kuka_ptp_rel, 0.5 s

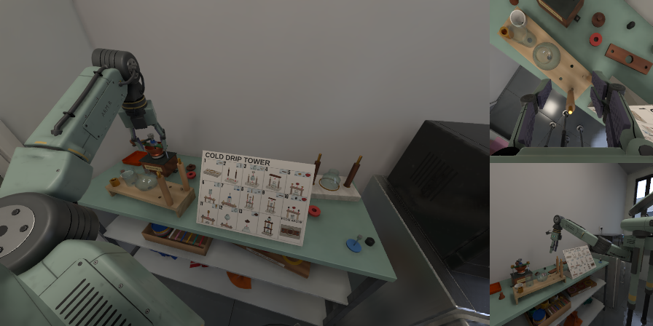R joints -96 108 68 66 -93 -103 157, 543 550 1075, 17 20 -96, 76 -65 0, 61. Torso joints 600. Base. Camera 235 39 1347, 73 36 -57, 44 -90 0

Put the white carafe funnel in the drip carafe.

PTP_REL {A1 0.36, A2 -0.19, A3 0.09, A4 -3.80, A5 0.90, A6 -0.29, A7 3.87}
